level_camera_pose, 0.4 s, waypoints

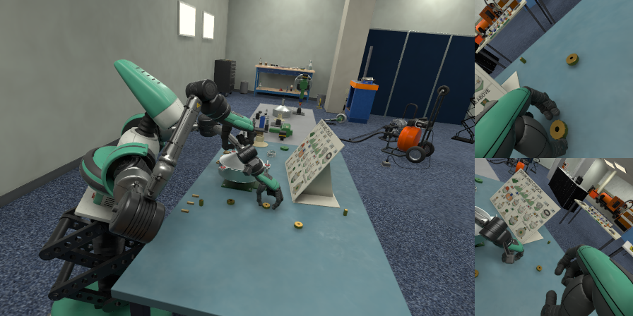R 29 283 784, 11 98 15, 90 -16 41, 15, tips 17 26 106, 17 68 107, 7 43 74, -10 40 66, -21 39 59. L 170 579 977, 0 100 0, -98 0 19, 39, tips 15 -20 124, 23 -74 125, 6 -74 125, -10 -40 66, -21 -39 59. Base. Camera 598, 3 37 93, 100 -8 0
R507571446511598515590484541015t500500500i500500500m500500500r500500500l500500500 L543645494500600500402500519039t500500500i500500500m500500500r500500500l500500500 B500500500

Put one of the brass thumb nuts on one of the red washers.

L542645495500600500402500519024t500493500i500509500m500508500r500500501l501500500
